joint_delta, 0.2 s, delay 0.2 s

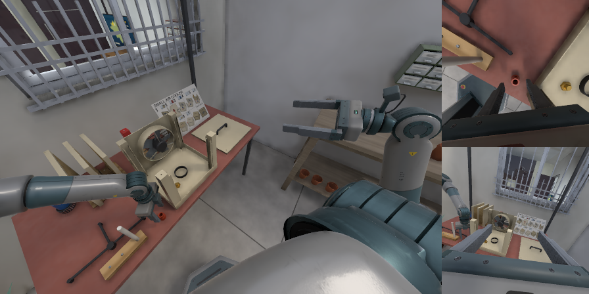R joints -18 41 72 140 -73 77 -19, 374 -436 506, 83 50 -23, 53 -84 9, 128. L joints 83 24 -121 110 -110 61 158, 488 97 69, 0 0 -100, 91 -42 0, 60. Torso joints 770. Base. Camera 123 -39 778, 61 -33 -72, -47 -88 0

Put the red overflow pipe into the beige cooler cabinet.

R500502501500501500502500 L443503523463465508480500 T498 B500500500
